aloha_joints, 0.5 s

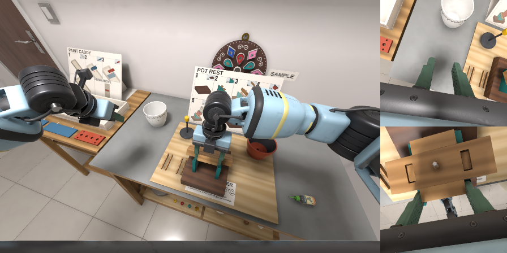R joints 104 25 -89 101 -91 89 94, 438 -64 903, -13 4 -99, -30 -95 0, 71. L joints 93 58 -61 122 -118 84 48, 527 254 1014, 52 -10 -85, -19 -98 0, 31. Torso joints 434. Base. Head 0 47. Camera 179 0 1345, 68 0 -73, 0 -100 0
[1.615, 1.006, -1.057, 2.127, -2.055, 1.468, 0.836, 0.29, 1.821, 0.430, -1.550, 1.769, -1.584, 1.547, 1.640, 0.65, 0.434, 0.000, 0.000, 0.000, 0.000, 0.819]

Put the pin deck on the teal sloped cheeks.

[1.614, 1.006, -1.056, 2.128, -2.055, 1.468, 0.837, 0.29, 1.818, 0.433, -1.551, 1.778, -1.591, 1.541, 1.649, 0.56, 0.434, 0.000, 0.000, 0.000, 0.000, 0.818]
